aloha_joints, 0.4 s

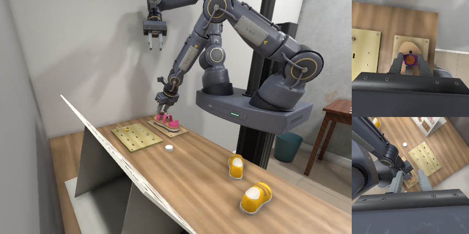R joints 22 -11 -4 108 12 74 88, 333 -309 1184, 24 44 -87, 88 -48 0, 35. L joints -53 74 3 89 12 8 134, 309 -299 865, 4 -50 -87, -100 -6 -1, 33. Torso joints 584. Base. Camera 767 447 1173, -55 -75 -37, -81 59 2
[-0.917, 1.289, 0.049, 1.561, 0.210, 0.133, 2.341, 0.30, 0.383, -0.200, -0.065, 1.878, 0.205, 1.296, 1.534, 0.32, 0.584, 0.000, 0.000, 0.000]

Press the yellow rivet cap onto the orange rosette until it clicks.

[-0.908, 1.254, 0.045, 1.546, 0.187, 0.177, 2.372, 0.30, 0.383, -0.200, -0.064, 1.877, 0.205, 1.297, 1.535, 0.32, 0.584, 0.000, 0.000, 0.000]
